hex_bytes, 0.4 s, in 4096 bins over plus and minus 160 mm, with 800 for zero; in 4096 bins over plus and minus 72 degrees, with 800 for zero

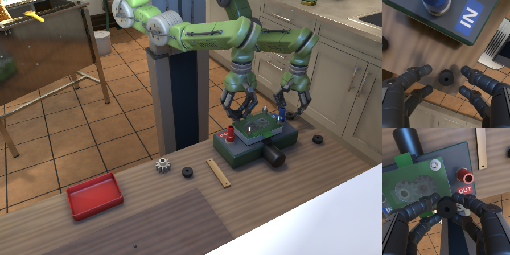R 129 549 776, 0 100 -1, -97 0 -23, 17, tips 19 -16 147, 18 16 147, -18 15 147, -18 -16 146. L 342 629 906, 0 100 0, -78 0 63, 44, tips 18 30 147, 18 -30 147, -18 -30 147, -18 30 147. Base. Camera 1548, -2 61 79, 100 3 0

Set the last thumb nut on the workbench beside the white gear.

8037FE7FB7FF7FE7FAAAB8037B08058008497FF8008678038007B6801800800800800800800A5F800800800800800800800800800800800800800800800
